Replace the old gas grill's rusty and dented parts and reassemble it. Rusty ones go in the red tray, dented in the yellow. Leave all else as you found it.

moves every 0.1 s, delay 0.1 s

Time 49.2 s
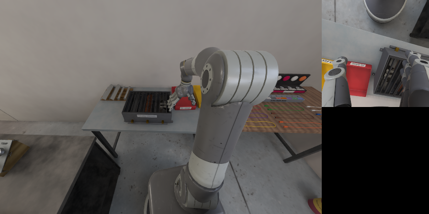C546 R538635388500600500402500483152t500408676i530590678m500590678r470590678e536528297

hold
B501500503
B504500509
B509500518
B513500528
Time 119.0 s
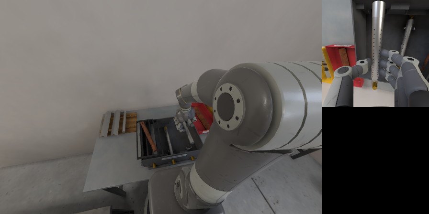C546 R544653355516599504403517482018t500480674i530521677m500521678r470521677e534523275

R504538499
R502537500
R501532500
R501527501
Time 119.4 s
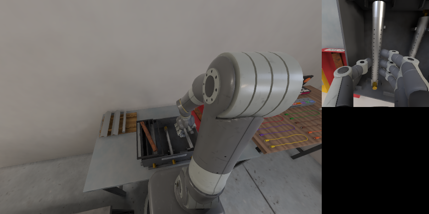C546 R546670355517599504403517482018t500480674i530521677m500521678r470521677e534525288

R501521500
R500515500
R500508500t500522491i500484494m500481493r500488497
hold
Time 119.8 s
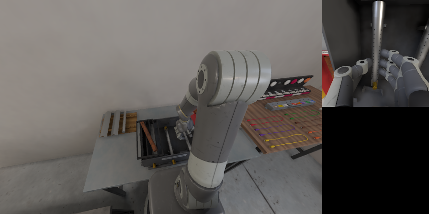C546 R546679355517598504403517482018t500480674i530521677m500521678r470521677e534528298

hold
hold
hold
R500500501501500500500
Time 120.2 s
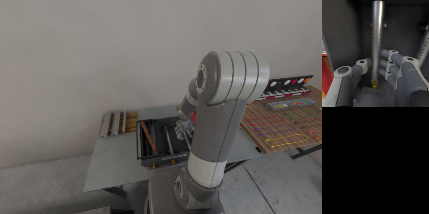C546 R546679355517598504403517482018t500479675i530520677m500520678r470521678e534528298

R500501501502500501500
R501502501503500501500
R501501502503500501500
R500500501
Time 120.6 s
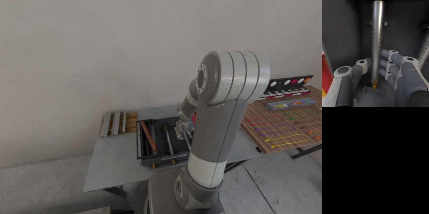C546 R546680356516598508403517483018t500479675i530520677m500520678r470521678e534528298

R500500500
R500502500
R500503500
R500504500
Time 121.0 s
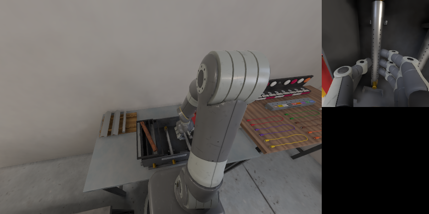C546 R546681356515598508403517483018t500479675i530520677m500520678r470521678e534528298

R500504500
R500505499
R500505499
R500503500
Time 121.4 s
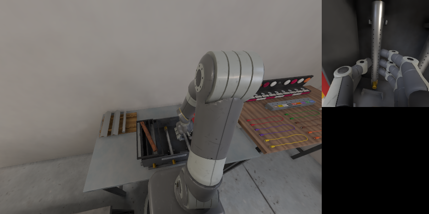C546 R546683356515598508403517483018t500479675i530520677m500520678r470521678e534529301

hold
hold
hold
R500502500
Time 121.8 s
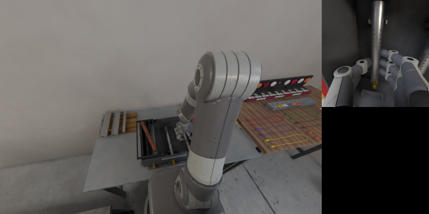C546 R546684356515598508403517483018t500479675i530520677m500520678r470520677e534529302

R501504500
R501504499500501500500
R501503499t500517493i500489496m500487495r500492497
R500502500t500506498i500496499m500495499r500497499
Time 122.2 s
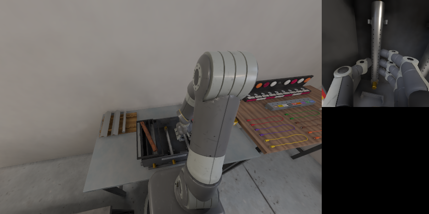C546 R547685356515598508403517484018t500479675i530520677m500520678r470520677e533530303

R500502500t500499500i500501500m500501500r500501500
Rt500498500i500502500m500502500r500502500
Rt500498500i500504500m500504500r500504500
hold
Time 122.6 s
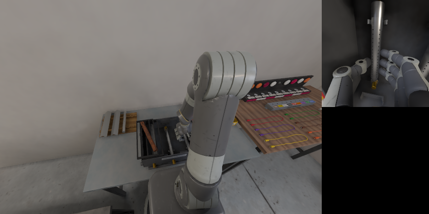C546 R547686356515598508403516484023t500476675i530522677m500522678r470522677e533530304

Ri500501500m500502500
Rt500499499
hold
R500498500
R500492500t500499500m500501500
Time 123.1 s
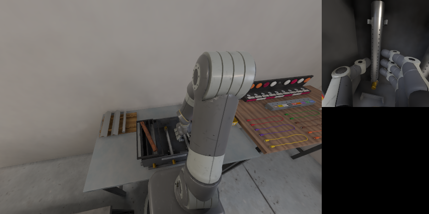C546 R547686356515598508403517484026t500475674i530524677m500525678r470525677e533530304

R500485500t500498501i500501501r500501501
R500479500i500502501
R499474500t500498501
R498468500
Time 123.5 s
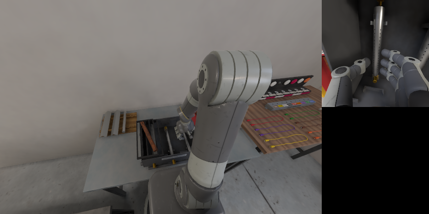C546 R547680356515598508403517484028t500474675i530525678m500525678r470526678e534528298

R498462499
R498459499
R496459499
R490462499499499501500
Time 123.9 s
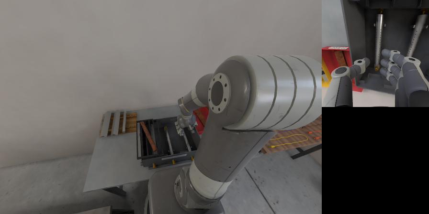C546 R546664355515598509403517484029t500473675i530525678m500525678r470526678e534524281

R482466497499498502500
R473473495498497502500
R466480492497496502500t500498501i500502500m500502500r500502500
R460486491497495503500
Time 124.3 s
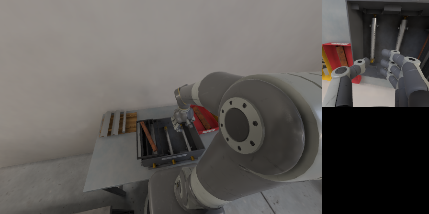C546 R536648353513599508403514480029t500473675i530525678m500525678r470526678e534523268

R456489491498494503500t500498500
R453492490497493504500
R451494489497493504500
R450497489497494504500
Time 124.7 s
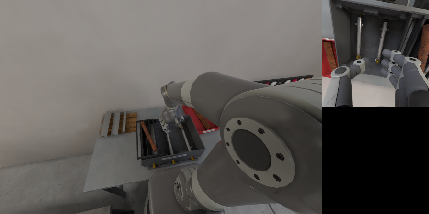C546 R516643349507600505405509470033t500471676i530527678m500527678r470528678e533523264

R450498489497494505500
R450499489497493505500
R452500489497493504500
R456504490497494504500
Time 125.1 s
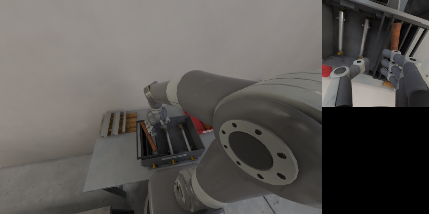C546 R496642344502600502408503462033t500470676i530527678m500527678r470528678e532523266

R463507493498495504500
R477511496499497503500
R491513498
R498509499
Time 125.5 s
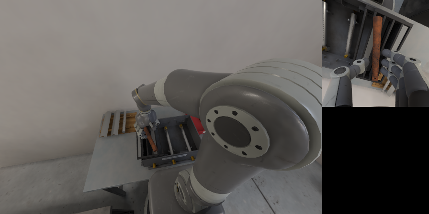C546 R481645341498600499411498455033t500470676i530527678m500527678r470528678e529523272

R500503500
hold
hold
hold
R500506500500499500500
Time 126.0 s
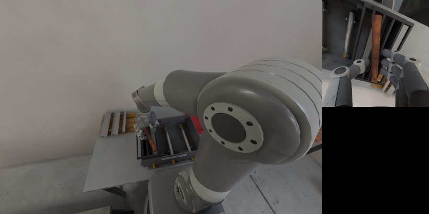C546 R480647341498600499411497455033t500470676i530527678m500527678r470528678e529523274

R499512500
R499514500500499500500
R500512500
R500510500
